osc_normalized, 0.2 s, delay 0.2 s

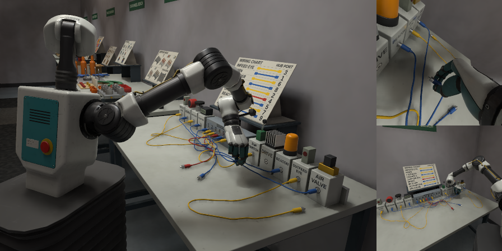R 404 -491 75, -1 1 -100, -77 -64 0, 9, tips 15 32 125, 23 57 126, 7 55 126, -10 43 56, -22 42 51. Base. Camera -613 -710 522, 88 37 -29, 40 -92 3

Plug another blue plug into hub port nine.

[0.012, 0.002, -0.004, 0.000, 0.000, 0.000, 1.00, 0.000, 0.000, 0.000, 0.000, 0.006, 0.001, -0.001, -0.007, -0.008, 0.000, 0.000, 0.000, 0.000, 0.000, 0.000, 0.168, 0.043, 0.101]
